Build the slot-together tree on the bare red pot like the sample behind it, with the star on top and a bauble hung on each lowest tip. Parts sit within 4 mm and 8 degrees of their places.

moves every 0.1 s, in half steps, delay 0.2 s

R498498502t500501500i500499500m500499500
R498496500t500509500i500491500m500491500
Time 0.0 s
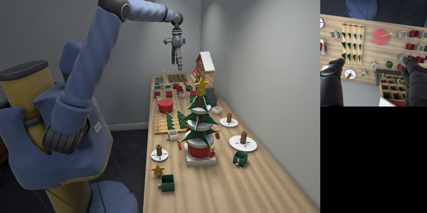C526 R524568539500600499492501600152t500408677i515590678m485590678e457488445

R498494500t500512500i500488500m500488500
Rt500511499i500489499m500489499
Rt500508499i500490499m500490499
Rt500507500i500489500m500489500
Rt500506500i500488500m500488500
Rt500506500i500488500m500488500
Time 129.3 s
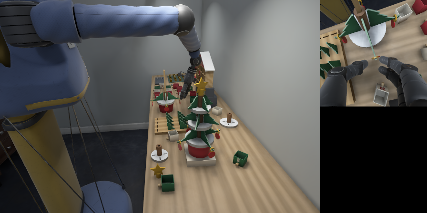C526 R533628551466594499530512595028t500474677i515524678m485525678e521503459

R486518507500498500500
R488518508500496500500
R488516506
R491512504
R493508503500498498500
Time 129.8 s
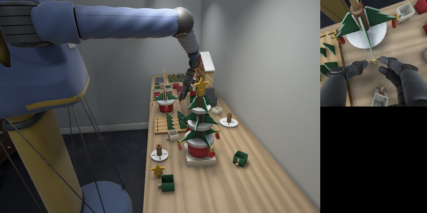C526 R531632553466594498527512595028t500474677i515524678m485525678e520507461

hold
hold
hold
Rt500505500i500495500m500495500
hold
Rt500505500i500495500m500495500
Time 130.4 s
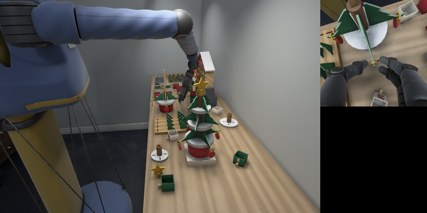C526 R530634553466594498526512596028t500474677i515524678m485525678e519507461

Rt500501500i500499500m500499500
Rt500504499i500497499m500497499
Rt500502500i500498500m500497500
Rt500503499i500498499m500498499
Ri500497499m500498499
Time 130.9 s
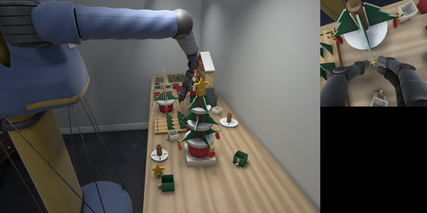C526 R530634553466594498526512596017t500480676i515519678m485519678e519507461

Rt500503499i500496499m500498499
hold
hold
hold
hold
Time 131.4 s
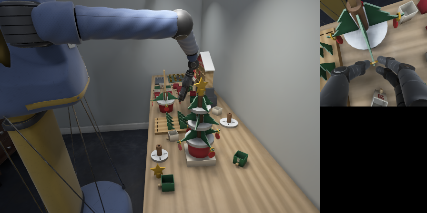C526 R530634553466594498526512596014t500481676i515518678m485516677e519507461

hold
hold
hold
R496496501500504500500
R494496499500508500500
R494496499500508500500
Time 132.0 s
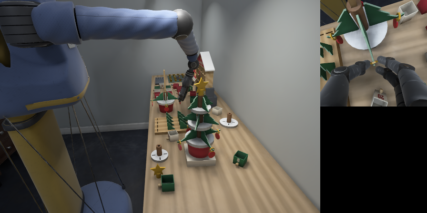C526 R530634553466594498528512595014t500481676i515519678m485516677e520507461

R492498498500510500500
R494498499498510500500
R496498499500506500500
R496498501
hold
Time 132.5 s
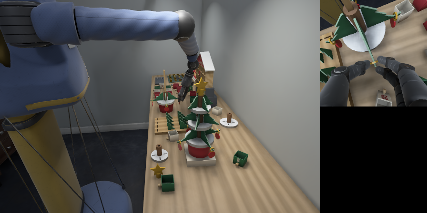C526 R529634553466594501535512593014t500481676i515519678m485516677e521509457

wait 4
R496498501
hold
hold
hold
Rt500501499i500498499
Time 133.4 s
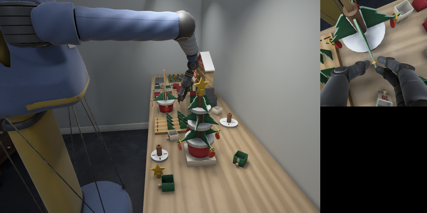C526 R528634553466594501535512593014t500481676i515519678m485516677e521509457

Rt500499500i500499500
Rt500498500i500502500m500502500
Rt500497500i500503500m500503500
Rt500496500i500505500m500505500
Rt500496500i500505500m500505500
Rt500496500m500505501
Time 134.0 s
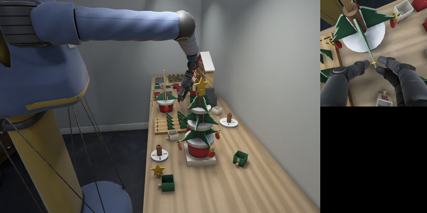C526 R528634553466594501535512593020t500478676i515521678m485519677e521509457

Rm500504501
hold
Rt500499501
hold
hold
Rm500501500
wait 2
R498476502t500497500i500504500m500504501
R498458502m500504500
